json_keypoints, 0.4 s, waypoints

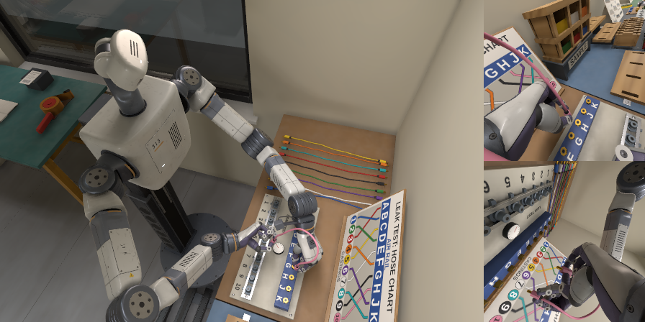R 529 -76 163, 96 7 -28, -7 100 0, 0, tips 15 37 103, 18 58 109, 6 45 62, -10 43 56, -22 42 50. L 618 -112 139, -20 -32 -93, -84 54 0, 2, tips 15 -35 124, 16 -58 126, 7 -45 63, -10 -43 56, -22 -42 51. Base. Camera 671 -452 1203, -31 50 -81, 90 42 -8
{"right": {"points": [414.6, -84.0, 196.8, 530.1, -85.5, 162.9, 528.7, -65.6, 163.0], "thumb": [14.7, 36.9, 103.1], "index": [18.3, 58.5, 109.2], "middle": [6.2, 44.7, 62.4], "ring": [-9.9, 43.2, 55.5], "little": [-22.0, 42.3, 50.4]}, "left": {"points": [642.4, -73.9, 250.6, 608.9, -106.1, 139.4, 627.3, -117.9, 139.4], "thumb": [15.1, -34.7, 124.3], "index": [15.7, -58.1, 125.9], "middle": [6.8, -45.1, 63.2], "ring": [-10.0, -43.0, 55.8], "little": [-21.6, -41.7, 50.9]}, "base": [0.0, 0.0, 0.000]}

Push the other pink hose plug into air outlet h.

{"right": {"points": [414.8, -82.9, 196.9, 530.3, -84.7, 162.9, 528.8, -64.4, 162.9], "thumb": [17.1, 46.4, 99.4], "index": [21.2, 44.6, 100.2], "middle": [6.2, 44.7, 62.5], "ring": [-10.0, 43.1, 55.4], "little": [-22.3, 42.3, 50.6]}, "left": {"points": [642.3, -72.5, 250.7, 609.8, -105.5, 139.6, 626.6, -116.3, 139.6], "thumb": [16.4, -49.6, 119.3], "index": [18.5, -42.7, 120.1], "middle": [6.7, -44.5, 63.7], "ring": [-10.3, -42.5, 55.9], "little": [-21.0, -41.3, 51.4]}, "base": [0.0, 0.0, -0.026]}
